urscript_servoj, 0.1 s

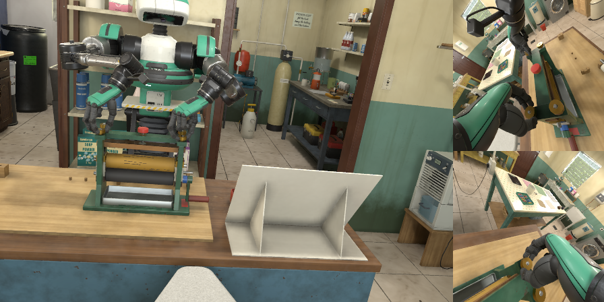R joints 85 18 -82 69 46 -100 97, 609 -127 277, 1 -1 -100, 61 -79 1, 20, tips 15 29 124, 23 63 124, 6 64 125, -10 40 64, -21 39 57. L joints 66 20 -37 57 73 -86 -49, 605 122 277, 0 0 -100, -32 95 0, 21, tips 16 -29 124, 23 -65 125, 6 -66 125, -10 -40 65, -21 -39 59. Torso joints 427. Base. Camera 1789 88 630, -94 14 -31, 11 99 12
servoj([1.4854, 0.3227, -1.4323, 1.2073, 0.7965, -1.7517, 1.7014]) # right
rq_move(203) # right
set_thumb([0.015, 0.029, 0.124]) # right
set_index([0.023, 0.063, 0.124]) # right
set_middle([0.006, 0.064, 0.125]) # right
set_ring([-0.010, 0.040, 0.064]) # right
set_little([-0.021, 0.039, 0.057]) # right
servoj([1.1588, 0.3422, -0.6407, 0.9937, 1.2777, -1.5009, -0.8581]) # left
rq_move(198) # left
set_thumb([0.016, -0.029, 0.124]) # left
set_index([0.023, -0.065, 0.125]) # left
set_middle([0.006, -0.066, 0.125]) # left
set_ring([-0.010, -0.040, 0.065]) # left
set_little([-0.021, -0.039, 0.059]) # left
set_torso([0.427])
set_base([0.000, 0.000, 0.0000])

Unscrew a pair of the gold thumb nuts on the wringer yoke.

servoj([1.4684, 0.4803, -1.4213, 1.3965, 0.8110, -1.5402, 1.3958]) # right
rq_move(242) # right
set_thumb([0.017, 0.046, 0.119]) # right
set_index([0.022, 0.056, 0.122]) # right
set_middle([0.005, 0.055, 0.122]) # right
set_ring([-0.010, 0.040, 0.061]) # right
set_little([-0.020, 0.039, 0.054]) # right
servoj([1.0558, 0.4225, -0.6502, 1.2634, 1.0844, -1.3803, -0.3582]) # left
rq_move(242) # left
set_thumb([0.017, -0.046, 0.118]) # left
set_index([0.022, -0.059, 0.123]) # left
set_middle([0.006, -0.059, 0.122]) # left
set_ring([-0.010, -0.040, 0.063]) # left
set_little([-0.020, -0.039, 0.056]) # left
set_base([0.000, 0.000, -0.0001])
